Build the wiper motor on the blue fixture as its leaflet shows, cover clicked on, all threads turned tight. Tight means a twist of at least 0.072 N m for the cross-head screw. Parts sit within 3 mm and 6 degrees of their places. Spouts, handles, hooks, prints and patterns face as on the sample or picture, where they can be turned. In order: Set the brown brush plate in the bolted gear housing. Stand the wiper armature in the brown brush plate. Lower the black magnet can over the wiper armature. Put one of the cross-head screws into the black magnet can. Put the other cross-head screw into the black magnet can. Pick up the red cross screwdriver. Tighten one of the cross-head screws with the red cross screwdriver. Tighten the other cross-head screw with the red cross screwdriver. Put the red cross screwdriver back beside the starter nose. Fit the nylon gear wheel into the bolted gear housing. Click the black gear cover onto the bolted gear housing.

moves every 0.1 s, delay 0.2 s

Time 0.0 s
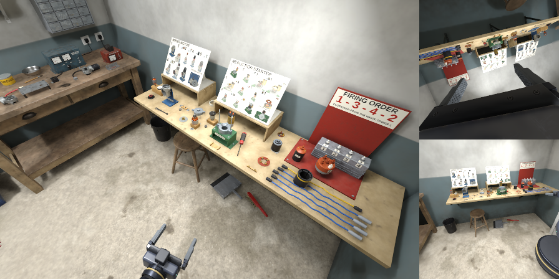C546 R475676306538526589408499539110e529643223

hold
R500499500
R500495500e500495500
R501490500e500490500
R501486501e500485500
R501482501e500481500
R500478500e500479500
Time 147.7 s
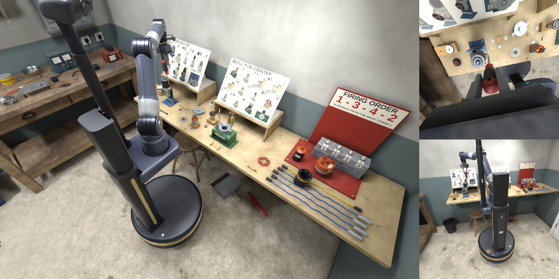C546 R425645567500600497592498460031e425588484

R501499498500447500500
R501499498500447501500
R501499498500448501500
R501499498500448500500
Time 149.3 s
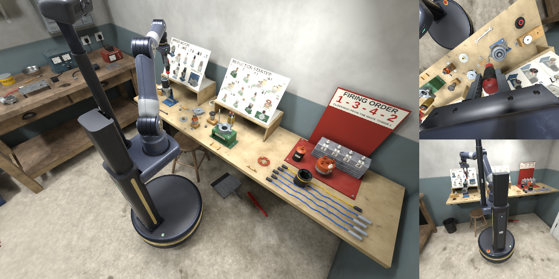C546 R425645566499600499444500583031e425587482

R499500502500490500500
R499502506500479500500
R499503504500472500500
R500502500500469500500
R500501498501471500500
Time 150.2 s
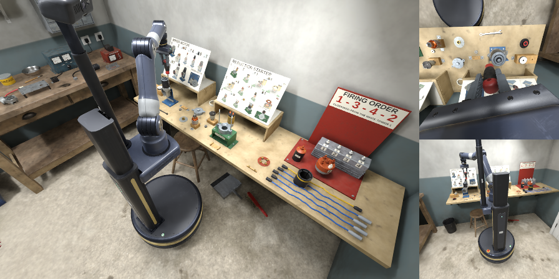C546 R425647568498600499408499538031e425588484

R500503498
R500503498
R501504498500501500500
R501504499500507500500
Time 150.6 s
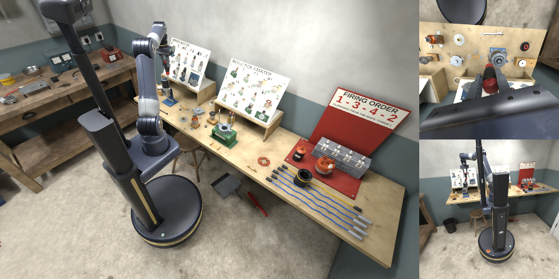C546 R425649568498600499406499534031e425588484

R501504499500515500500
R500504499500526500500
R501504499500535500500
R501504499500545500500
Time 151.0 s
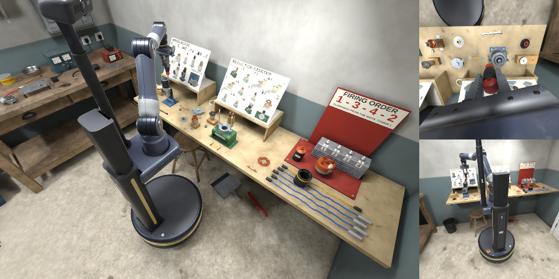C546 R425649568498600499413499548031e425588484

R501504499500552500500
R500504499500555500500
R500504500500555500500
R501504500500556500500
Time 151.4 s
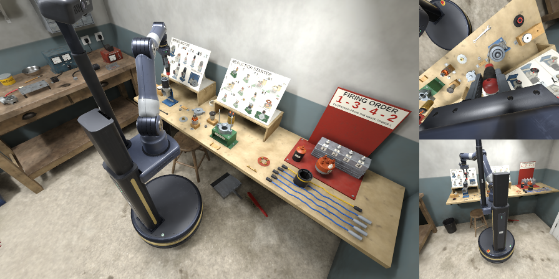C546 R425649568499600500464500593031e425588484

R501504500500555500500
R501504499500556500500
R501504499500556500500
R501504499500556500500
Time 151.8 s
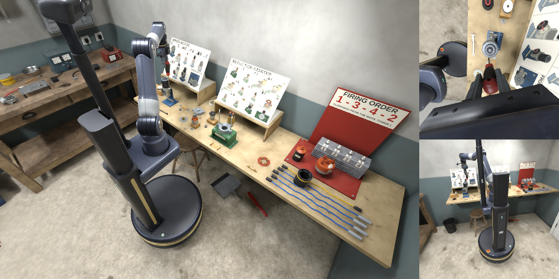C546 R425649568500600499545501589031e425588485

R501504499500556500500
R501504499500555500500
R501504499500556500500
R501504499500556500500
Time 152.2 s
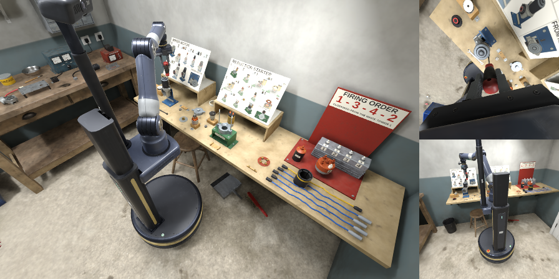C546 R425649568500600498596500527031e425588485

R501504499500556500500
R501504500500555500500
R501504500500557500500
R500504499500555499500
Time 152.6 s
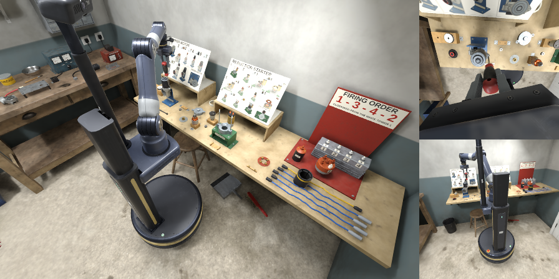C546 R425649568499600497585499447031e425588486

R500504499500555499500
R501504499500555500500
R501504499500555500500
R501504499500556499500
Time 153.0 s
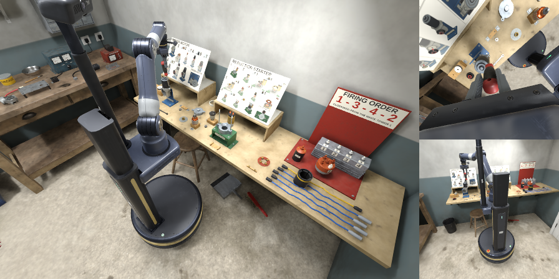C546 R424649568499600497517497402031e425588485

R501504499500555499500
R501504499500555500500
R501504499500555500500
R501504499500549500500
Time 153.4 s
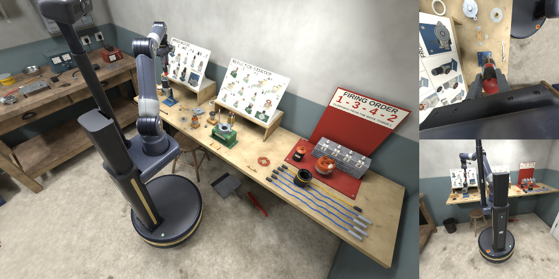C546 R424649568498600498439497421031e425588485

R500504500500540499500
R500504500499524500500
hold
hold
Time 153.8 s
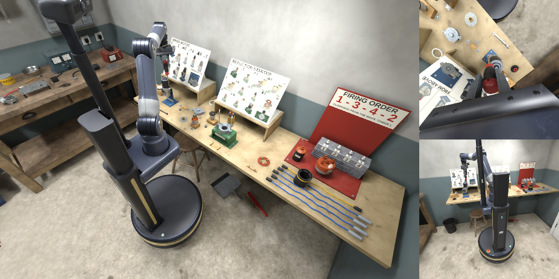C546 R424649568498600499403498475031e425588485

hold
R501500499
R501497498500498500500
R501496498500484500500
R500497498500468500500
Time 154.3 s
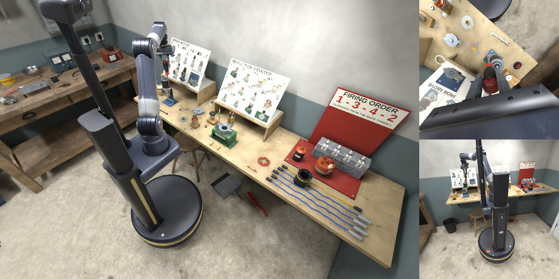C546 R425649568498600498403497477031e425588485

R500499499500456500500
R501499499500449500500
R501499498500447500500
R501499498500446501500
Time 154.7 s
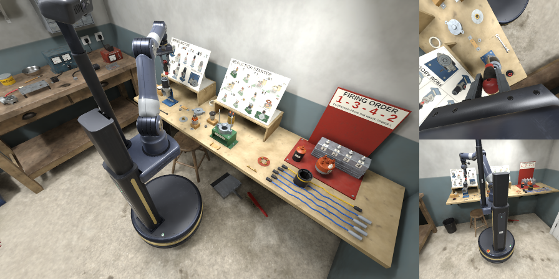C546 R425648568498600497428497431031e425588485

R500499498500446501500
R501499499501446501500
R501499499501445500500
R501499498500445500500
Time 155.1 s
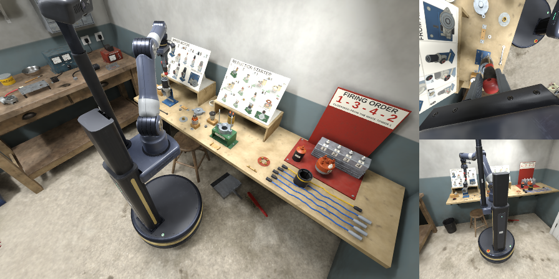C546 R425648568498600497501497400031e425588485

R500499498500446500500
R500499499500446500500
R501499499500446500500
R501499498500446500500
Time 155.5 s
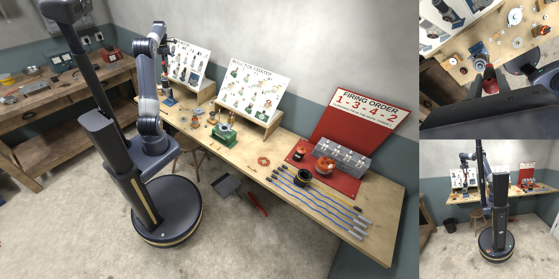C546 R425648568500600497575498434031e425588485

R501499498500445500500
R501499499500445500500
R500500499500445500500
R500499499500445500500
